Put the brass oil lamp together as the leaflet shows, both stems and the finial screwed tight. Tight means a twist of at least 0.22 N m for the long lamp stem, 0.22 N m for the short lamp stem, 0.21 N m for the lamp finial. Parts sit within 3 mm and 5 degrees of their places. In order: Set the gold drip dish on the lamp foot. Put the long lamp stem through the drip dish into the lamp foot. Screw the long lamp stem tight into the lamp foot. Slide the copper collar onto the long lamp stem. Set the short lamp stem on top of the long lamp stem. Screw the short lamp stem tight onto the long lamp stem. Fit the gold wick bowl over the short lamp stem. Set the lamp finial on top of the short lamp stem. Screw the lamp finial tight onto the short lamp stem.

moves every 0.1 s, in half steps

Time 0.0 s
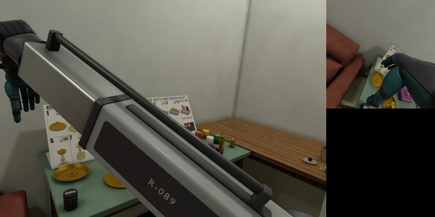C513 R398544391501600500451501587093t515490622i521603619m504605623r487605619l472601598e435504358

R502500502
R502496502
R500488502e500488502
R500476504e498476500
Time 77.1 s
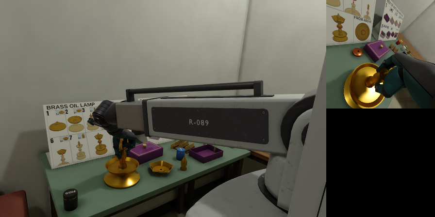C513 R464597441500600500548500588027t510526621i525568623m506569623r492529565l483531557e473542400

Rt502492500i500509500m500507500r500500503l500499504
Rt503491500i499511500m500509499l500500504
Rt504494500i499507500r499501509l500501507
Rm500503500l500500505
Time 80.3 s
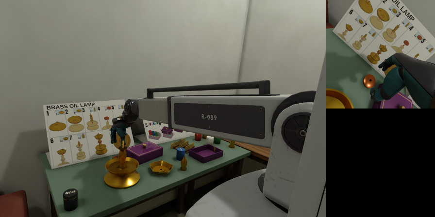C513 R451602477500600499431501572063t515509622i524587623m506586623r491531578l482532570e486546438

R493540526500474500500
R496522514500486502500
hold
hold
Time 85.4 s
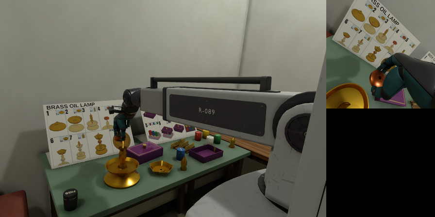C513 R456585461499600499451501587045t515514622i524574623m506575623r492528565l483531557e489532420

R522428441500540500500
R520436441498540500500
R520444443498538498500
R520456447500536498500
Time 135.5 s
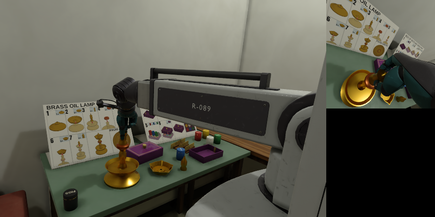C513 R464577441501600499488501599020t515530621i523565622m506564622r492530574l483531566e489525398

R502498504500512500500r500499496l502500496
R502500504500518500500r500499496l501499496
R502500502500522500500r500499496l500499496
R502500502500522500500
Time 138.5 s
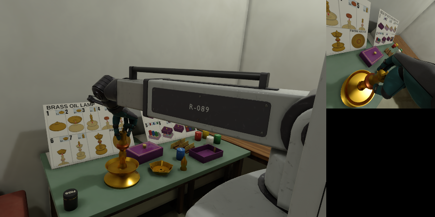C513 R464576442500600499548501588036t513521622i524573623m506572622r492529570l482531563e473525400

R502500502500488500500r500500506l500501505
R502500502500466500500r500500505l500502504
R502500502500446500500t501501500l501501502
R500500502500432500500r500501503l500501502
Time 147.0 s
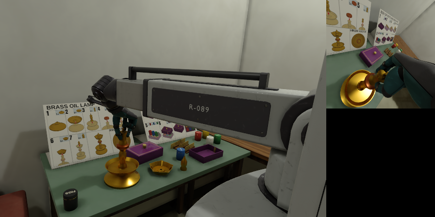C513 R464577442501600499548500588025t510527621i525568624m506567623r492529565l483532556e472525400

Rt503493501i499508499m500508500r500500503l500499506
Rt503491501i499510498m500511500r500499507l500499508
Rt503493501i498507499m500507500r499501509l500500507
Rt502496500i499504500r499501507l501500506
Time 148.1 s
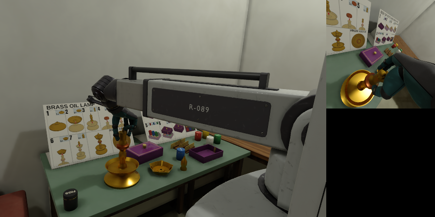C513 R464577441501600499548500588046t515517622i524578623m506578623r491531578l482532570e473525400

hold
Rl500500501
hold
R502500504
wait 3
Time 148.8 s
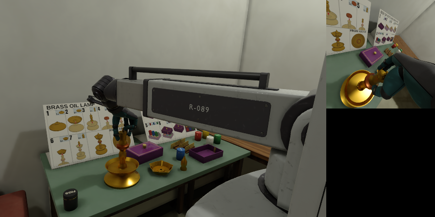C513 R464577442501600499548500588046t515517622i524578623m506578623r491531579l482532570e473525400

R500482502
R500462502
R502438502
R508428504
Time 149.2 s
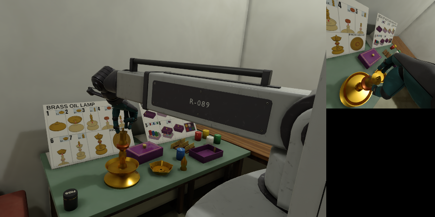C513 R464567442500600499548500588046t515517622i524578623m506578623r491531579l482532570e473519400

R520442511500494500500
R535468521500490500500t500497500i500502500m500503500
R553508530500484500500t500494500i500506500m500507500
R569540536500480500500t500490500i500509500m500510500
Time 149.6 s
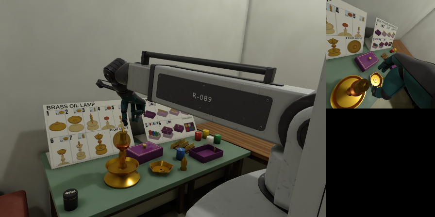C513 R472563446500600499540501592054t515513622i524582623m506582623r491531579l482532570e480513402

R575562538500478500500t500489500i500511499m500511500
R573574538500478500500t500489500i500511498m500511500
R569582536500478500500t500489500i500510498m500511500
R563586532500480500500t500489500i500510498m500511500
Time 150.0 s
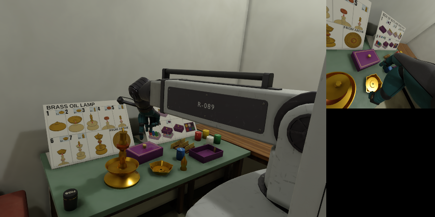C513 R487579454500600498524501597082t515499622i524596622m506596623r491531579l482532570e497525407

R559590530502482500500t500489500i500509497m500510500
R557594530502484500500m500507500
R555592528500484500500
R549584526500486500500
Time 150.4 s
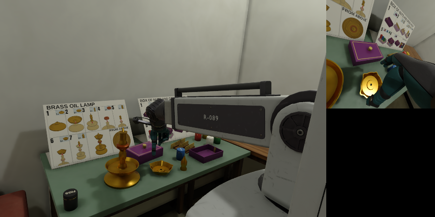C513 R499598460501600499512501599093t515490622i524603619m506605623r491531579l482532570e510541411

R539564521500490502500
R527544515502492500500
R514522508502496500500
hold
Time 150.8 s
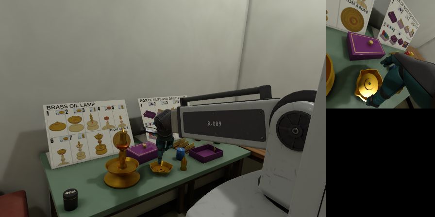C513 R504607462500600499507501600093t515490622i524603619m506605623r491531579l482532570e516549414

hold
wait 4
R500502502t500499500i499502500
Rt500492498i499510495m500505497r499502504l500501502
Rt498483494i498522487m499510494r496522527l498508516
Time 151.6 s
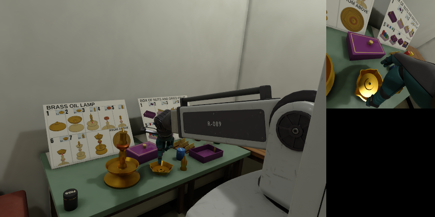C513 R504607462500600499508501600093t515488622i523606618m506606622r491532579l482532571e517549414

Rt499478488i498520486m498522485r493559536l491536531
Rt502481486i498516485m498522483r494590517l486573519
Rt500489489i499508490r499575497l487577495
Rt501494492m499507493r503543486l495553480
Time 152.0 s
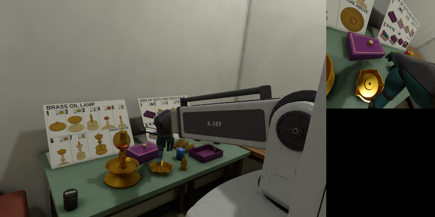C513 R504607462500600499508501600093t515465608i521629601m504630605r485615610l468599599e517549414

Rr503517489l499524479
Rl502509489
R500506502t500503502i500495504m500496504r500497503l504497504
R500516502t500506504i500492507m500492507r500491508l504493508
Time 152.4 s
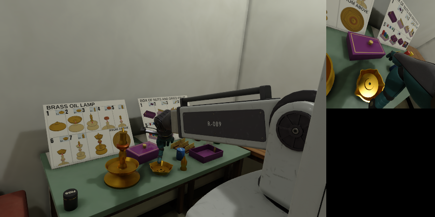C513 R504607462500600499508501600093t515464606i521630600m504631604r488631601l469622580e516550414

R500526502t500508507i500489509m500489509r500489510l503491510
R500530500t500510508i500490508m500489508l501497503
R500530500t500505506i500496504m500495504l500498502
R500528502t500502502i500497503m500496503r500497502l500499501
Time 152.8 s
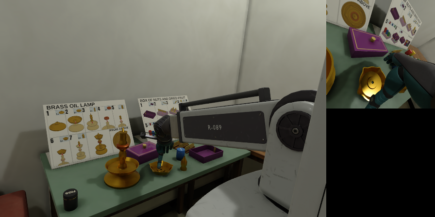C513 R503613462500600499508501600093t515474614i521618610m504619614r488620610l471614588e516554414

R500530502t500503502i500501500m500501500
R500530502t500505502i500497502m500499501
R500528502t500499500i500497502m500499501r500499501
R500528500t500501500i500494504m500495504r500496503l500496503
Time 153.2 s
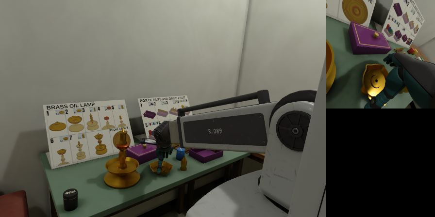C513 R503619462500600499508501600093t515477617i521616612m504618615r488618612l471613590e516559414

R500520500t500502500m500495503r500495503l500496504
R502510502t500504501i500497502m500496503
Rt500504501r500498501
Rt500504502m500499501
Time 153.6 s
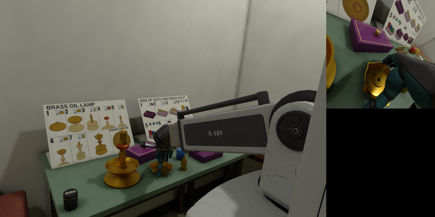C513 R504622462500600499508501600093t515480617i521611615m504613618r488613615l471609593e516562414

Rt500506502i500496502m500497501
Rt500501500i500495502m500496502r500499501l500498502
Rt500503502i500493504m500493504r500495503l500495504
Rt500505503i500494503m500492503r500492504l500492505
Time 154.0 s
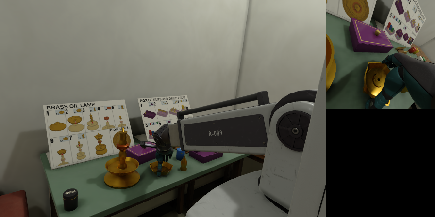C513 R504622462500600499508501600093t515484618i521608617m504609621r488612616l471607595e516562414

Rt500509503i500501499m500490502r500490503l501492505
Rt500506501m500495500r500490502l501492505
Rt500502500i500496502m500501500r500496501l500498502
Rt500506501i500493503m500499501
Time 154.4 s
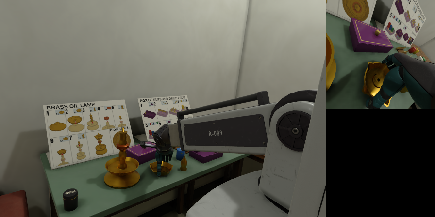C513 R504622462500600499508501600093t515487620i521607617m504605622r488600619l472597601e516562414

Rt500510502i500491503m500496501
hold
Rt499509502i499491503m501493502r500498500l500499500
Rm502491502
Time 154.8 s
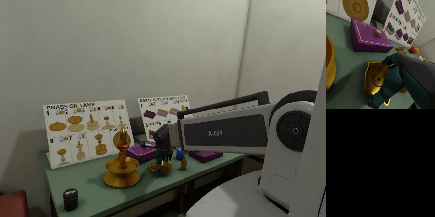C513 R504622462500600499508501600093t516491621i522606618m503607622r488601620l472598600e516562414

Rt498507501i498491503
Rt498508501
R500492502
R500476502
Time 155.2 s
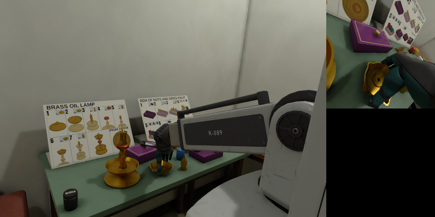C513 R504620462500600499508501600093t516490621i522606618m503606622r488599620l472598600e516561414

R496452498
R488426494
R478408491
R470402487
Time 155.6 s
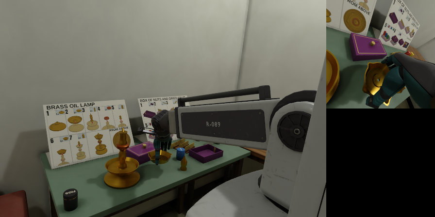C513 R500604460500600500508500600093t516490621i522606618m503606622r488600619l472598600e514549412

R461404485498498500500
R457404483
R457404481
R457404481
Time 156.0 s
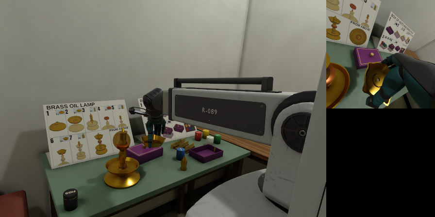C513 R491583456500600499507501600093t516490621i522606618m503606622r488600619l472598600e508532409

R453406482
R451408480
R447412478500498500500t497508501i497491503m503491502
R441416474
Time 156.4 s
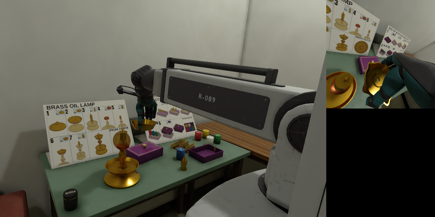C513 R480564451500600499506501600093t515490621i522606618m504606623r488600619l472598600e500516405

R435422472
R433430472498498500500
R435444474
R445468476
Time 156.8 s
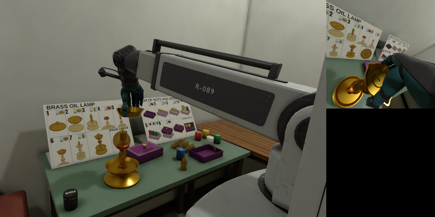C513 R466550444501600499506501600093t514489621i522605619m504606623r488599619l472598600e487504401

R461500483t499508500i497493502
R478532493
R492550498
R498548502
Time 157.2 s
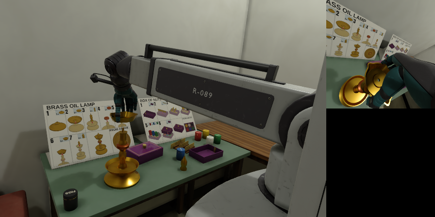C513 R462558442501600499506501600093t515490621i522605618m504606623r488599619l472598600e483508399

R502532502
R502514502
hold
Rt500507501i496492502m503491501
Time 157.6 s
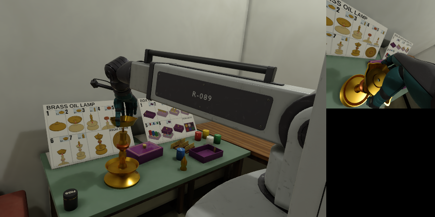C513 R462561442501600499505501600093t515490621i522605618m504606623r488599619l472598600e483512399

hold
R502498502500500498500
hold
hold
